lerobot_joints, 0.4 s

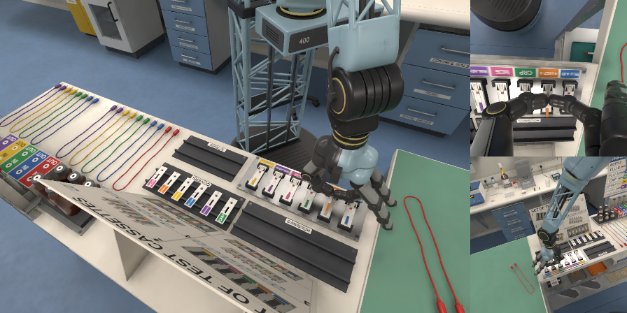R joints 38 37 17 118 -15 26 -49, 593 -226 41, 5 4 -100, 80 60 7, 0, tips 0 -12 158, 30 113 166, 0 9 160, -30 115 164. Torso joints 524. Camera 818 -537 565, -62 22 -75, 40 92 -5
{"j1.pos": 38.4, "j2.pos": 36.7, "j3.pos": 16.6, "j4.pos": 117.9, "j5.pos": -14.7, "j6.pos": 25.5, "j7.pos": -48.9, "grip.pos": 0, "thumb_x.pos": 0.0, "thumb_y.pos": -12.4, "thumb_z.pos": 157.6, "index_x.pos": 30.3, "index_y.pos": 113.3, "index_z.pos": 166.4, "middle_x.pos": 0.0, "middle_y.pos": 8.8, "middle_z.pos": 160.5, "ring_x.pos": -30.3, "ring_y.pos": 115.1, "ring_z.pos": 164.1, "t1.pos": 524.4}

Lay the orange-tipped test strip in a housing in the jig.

{"j1.pos": 38.3, "j2.pos": 36.9, "j3.pos": 16.6, "j4.pos": 118.0, "j5.pos": -14.8, "j6.pos": 25.0, "j7.pos": -48.8, "grip.pos": 0, "thumb_x.pos": 0.0, "thumb_y.pos": -11.2, "thumb_z.pos": 157.2, "index_x.pos": 30.3, "index_y.pos": 119.1, "index_z.pos": 161.0, "middle_x.pos": 0.0, "middle_y.pos": 6.3, "middle_z.pos": 159.2, "ring_x.pos": -30.3, "ring_y.pos": 115.2, "ring_z.pos": 164.0, "t1.pos": 524.4}
